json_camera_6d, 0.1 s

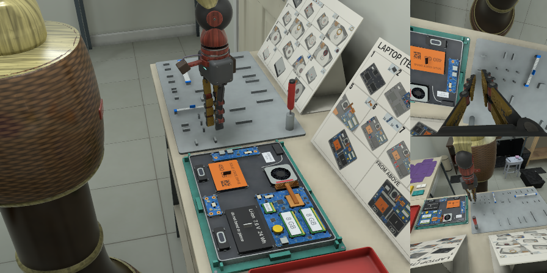R 30 -42 1154, 4 83 56, -41 -50 76, 15. Camera 1539, -5 -83 -56
{"arm": {"position": [0.030, -0.042, 1.154], "rotation": [-0.910, 0.261, -0.322, -0.413, -0.500, 0.762], "gripper": 0.015}}

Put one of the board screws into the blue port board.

{"arm": {"position": [0.033, -0.059, 1.186], "rotation": [-0.963, 0.182, -0.198, -0.265, -0.528, 0.807], "gripper": 0.015}}
